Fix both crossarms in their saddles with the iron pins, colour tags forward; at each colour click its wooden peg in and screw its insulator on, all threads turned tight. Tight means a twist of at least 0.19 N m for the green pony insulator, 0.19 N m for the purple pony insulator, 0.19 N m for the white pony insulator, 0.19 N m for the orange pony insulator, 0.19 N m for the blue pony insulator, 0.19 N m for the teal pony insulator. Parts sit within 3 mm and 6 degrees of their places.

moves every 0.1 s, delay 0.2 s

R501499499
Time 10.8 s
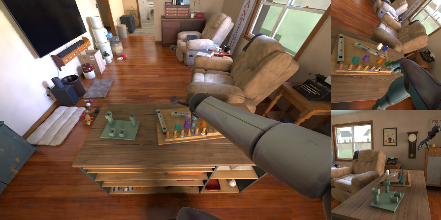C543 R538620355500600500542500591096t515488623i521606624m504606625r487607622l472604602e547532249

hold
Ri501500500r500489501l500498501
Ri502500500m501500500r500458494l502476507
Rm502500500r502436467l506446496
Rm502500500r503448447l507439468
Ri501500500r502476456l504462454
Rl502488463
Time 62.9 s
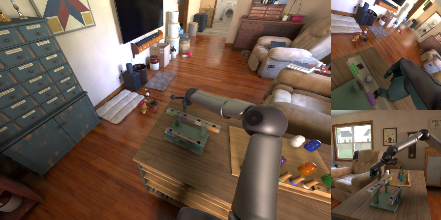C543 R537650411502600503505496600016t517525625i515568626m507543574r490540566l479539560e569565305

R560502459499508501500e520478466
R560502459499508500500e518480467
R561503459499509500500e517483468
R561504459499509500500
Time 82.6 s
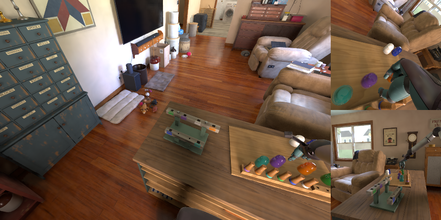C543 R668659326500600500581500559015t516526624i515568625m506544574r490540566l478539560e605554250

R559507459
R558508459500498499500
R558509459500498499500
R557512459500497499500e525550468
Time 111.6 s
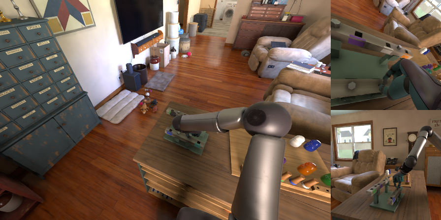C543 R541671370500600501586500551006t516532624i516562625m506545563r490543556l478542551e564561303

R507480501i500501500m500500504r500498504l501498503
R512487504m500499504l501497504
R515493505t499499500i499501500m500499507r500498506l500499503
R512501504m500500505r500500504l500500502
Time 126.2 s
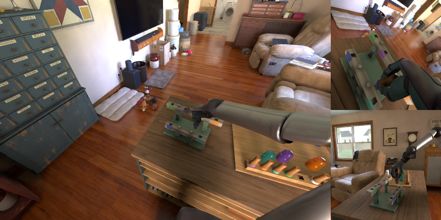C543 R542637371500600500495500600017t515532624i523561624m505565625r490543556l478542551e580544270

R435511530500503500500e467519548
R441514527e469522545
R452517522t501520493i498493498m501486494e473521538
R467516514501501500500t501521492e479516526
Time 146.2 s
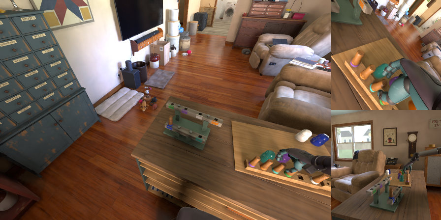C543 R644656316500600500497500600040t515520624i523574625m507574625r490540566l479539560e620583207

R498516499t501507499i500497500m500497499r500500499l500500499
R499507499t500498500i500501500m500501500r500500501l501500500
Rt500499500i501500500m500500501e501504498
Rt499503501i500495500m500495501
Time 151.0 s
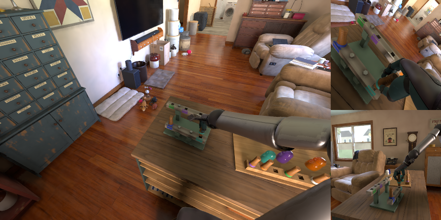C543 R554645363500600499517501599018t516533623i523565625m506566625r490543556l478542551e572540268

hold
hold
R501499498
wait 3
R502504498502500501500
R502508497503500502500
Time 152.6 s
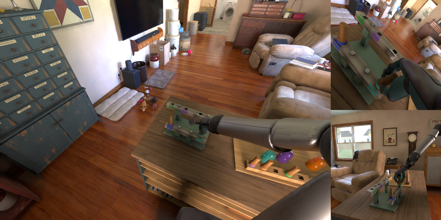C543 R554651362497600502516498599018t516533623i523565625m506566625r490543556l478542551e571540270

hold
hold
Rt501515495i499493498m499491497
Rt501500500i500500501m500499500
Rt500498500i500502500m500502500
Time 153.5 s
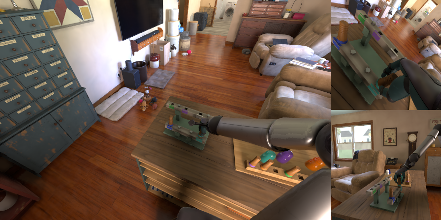C543 R554652362497600502516498599023t516529623i524567625m507568625r490543556l478542551e571540271

Rm500499500r500499504l501498504
Rr500500503l501498503
Rr500500502
R501490499r500500502l500500502
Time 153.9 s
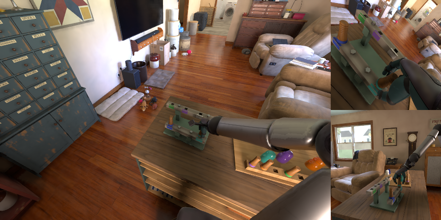C543 R554652362497600502517498599041t515519624i524575625m507575625r490540561l478540555e571540271

R501475499r500500502
R500461499r500500502l500500501
R500456498r500500502l500500501
R499463498l500500501
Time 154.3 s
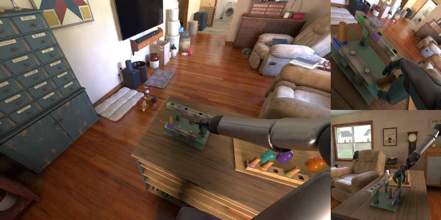C543 R554649362497600502517498599041t515519624i524575625m507574625r490540564l479539558e571540269

R500477498
hold
R500497499
hold
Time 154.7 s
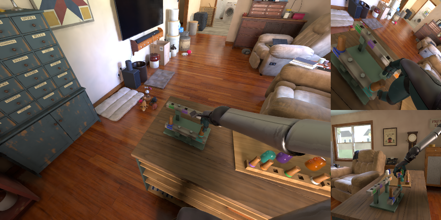C543 R554637362498600502517498599041t515519624i524575625m507574625r490540566l478539559e572538261

hold
hold
Rt499494501i500509500m500504500r500500502
Rt499476500i500528496m499519499r499502516l501500505
Rt500457492i498544488m499534495r497523541l499507530
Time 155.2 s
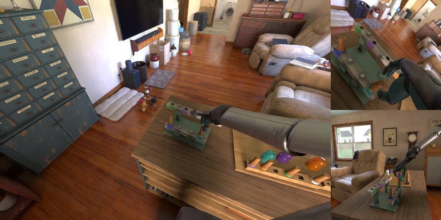C543 R554636362497600502516498599041t515519625i524575625m507574625r490540566l478539559e572538261

Rt499455483i497542484m498547485r495565545l494541545
Rt499467482m498535486r496581524l489578525
Rt499485488i499514491r500568498l490575499
Rt501495495m499509494l496547479
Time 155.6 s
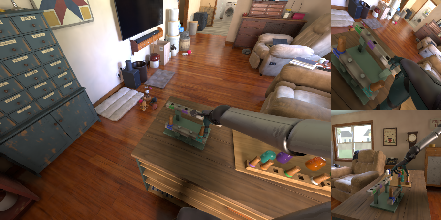C543 R554636362497600502517498599096t515474616i522621613m505616617r486579615l475559601e572538261

Rt501498498r502513493l501517485
hold
R499500500499496498500l500504495
R497501501498491495500t500504503i500495504m500495504r500496504l502495505
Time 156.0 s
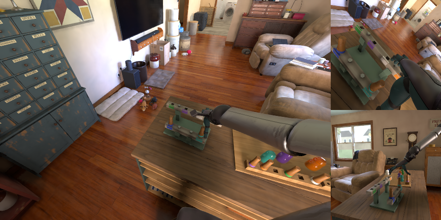C543 R554636362497600502517498599096t515464607i521630607m504630608r487629605l470622587e572538261

R495503502496486493500t500504504l502495505
R493503503494482491500t500504504i500495504m500495504r500495504l501495505e522512514
R492504504493480491500t500503503i500496504m500496504r500495504
R492504504493479491500t500503503i500496504m500496504r500496504
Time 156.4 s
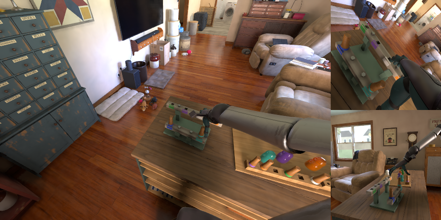C543 R553637363503600499506501600096t515467610i521625610m504626612r488627608l472617592e574539263

R491504504492479491500t500503502
R491504504492479491500i500498501m500499500
R491504504491479492500t500504502i500496502m500498501r500499500l500503497
R492505504490480492500t500502501i500499500m500499500
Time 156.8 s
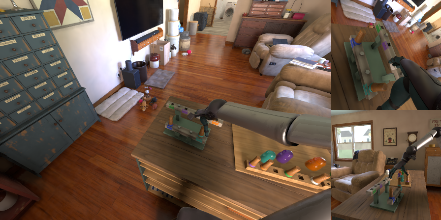C543 R551639364514599492483510598096t515471613i521621615m504622616r488622612l472615594e582544268

R492505503490480493500t500502501i500498501
R492505503489480493500t500499499i500502499m500501500
R492504504489480493500e509523528
R492505504488481493500
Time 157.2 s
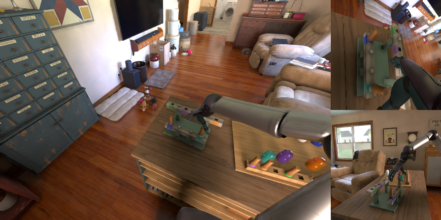C543 R548640366526596486463523590096t515474615i521619615m504621616r488622612l472616593e587550276

R492505504487481494500t500499500
R492505504487481494500
R492505504486481494500
R492506504486482494500
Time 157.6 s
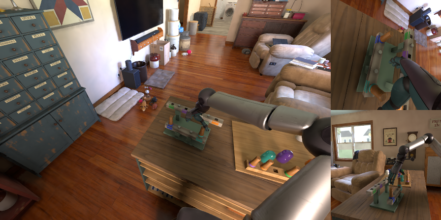C543 R546642367536591479446539575096t515473614i521621615m504622616r488622612l472616593e589557285

R492507503485482495500
R492507503485483495500
R493507503487485496500
R495506502489488497500
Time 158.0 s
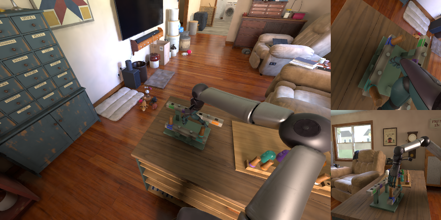C543 R544644369547584474435553555096t515473614i521621615m504622616r488622612l472616593e586564296

R497504501493493498500
hold
R500500499
hold
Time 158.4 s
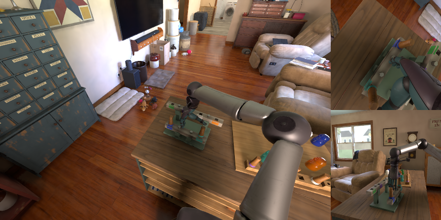C543 R542646369553579470431561539096t515473614i521621615m504622616r488622612l472616593e582570303

hold
R501505499
R500510499
R500513499
R500512499500500501500t500502501m500499500r500498502l499500500e505508503
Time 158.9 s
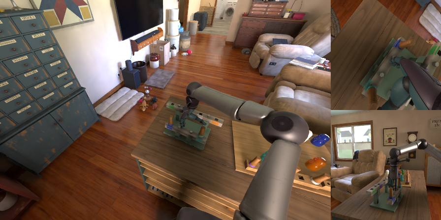C543 R542647370553579470431561539096t515473614i521621615m504622616r488622612l472616593e582571304

R501509499501500503500t500505502i500497501m500498500
R501507499502500504500t500503502i500497502m500497502r500497502l500499501
R500506499503500504500t500506503i500497502m500498501
R499507498503500504500t500506503r500496503l500498502
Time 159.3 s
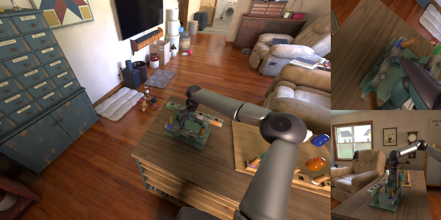C543 R542651370552580470430560539096t515474615i521619615m504620616r488620614l472615594e583573305

R500509498502500504500
R501510498501500503500i500499500
R501511498501500503500
R501513498501500502500
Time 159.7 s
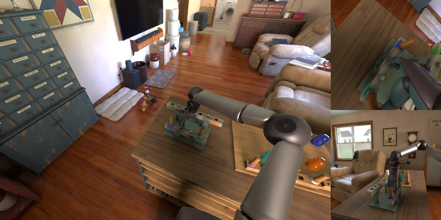C543 R542652370549583473428556541096t515474615i521617617m504616617r488616617l472613596e585573304

R501515498501500503500
R502516498
R502516498
hold
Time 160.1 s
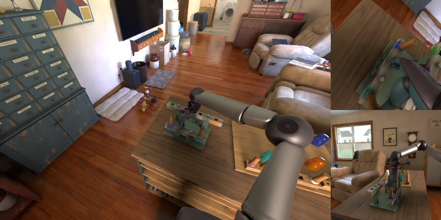C543 R541653371546585474426552542096t515475616i521614618m504613618r488616617l472613596e587574304

R502514498499499499500
hold
hold
hold
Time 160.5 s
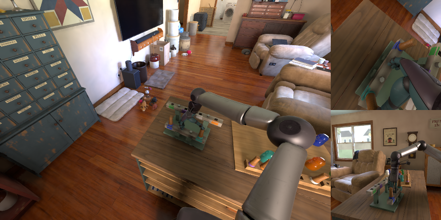C543 R541654371544586475425550543096t515475616i521613618m504612618r488616617l472613596e588574304

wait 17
R502502497
R502491497
R502480498
R500473498t500505502i500500501m500503500r500498501l500499501e497491495
R500476498t500504502r500501499l500501499
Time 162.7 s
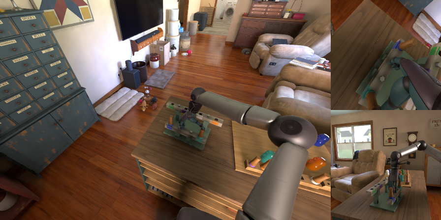C543 R542652370545586475425552542096t515477617i521616617m504617617r488616617l472613596e588574302

Rt500504502i500498501m500498501
Rt500497499i500501499m500501500
Rt500506502i500497501m500499500
Rt500496498i500501500m500499501
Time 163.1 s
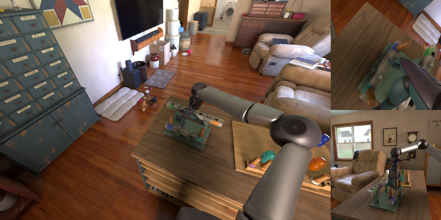C543 R542646370545585475425552542096t515482619i521615618m504617618r488616616l472612597e587571301

Rt500503501m500499500
Rt500501501i500501500
Rt500504502i501497502m501499501r500492502
Rt500504503i501490506m501495504r500459501l501480509
Ri502492506m502492506r501434480l504445504
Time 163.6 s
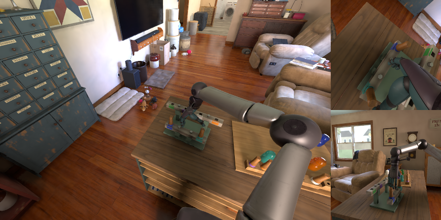C543 R542646370546585474426552542096t515483620i521616618m504617618r488616616l472612597e587571301

Rt500504503i502493504m502491506r502436456l507430477
Rr501464455l505451456
Rt500502501l502481460
Rt501500500l501498481
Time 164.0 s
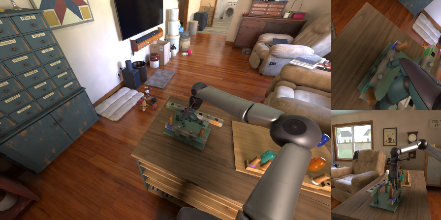C543 R542646370546585474426552542096t515487623i523605624m506608624r489544587l477546590e587571301

Rt500499500r501500494l501500494
R503491497501501500500i500504499r500501496
R508476494502503501500r500501496
R520465487505506502500t500511501i500490500m500488500
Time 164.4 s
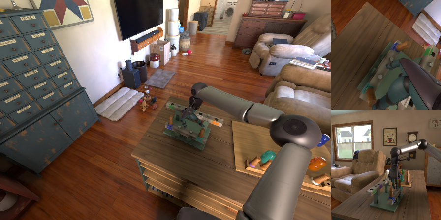C543 R542646370546585474426552542096t515488623i524602625m507607625r490540569l479539561e587571301

R536462478508510504500t500516501i500487501e527472453
R550469469511513505500t500515501i500487500m500488500e536471437
R559479464513516507500t500512500i500490500m500488500e539474426
R563490461513518507500t500513500i500489500m500488500e535479421
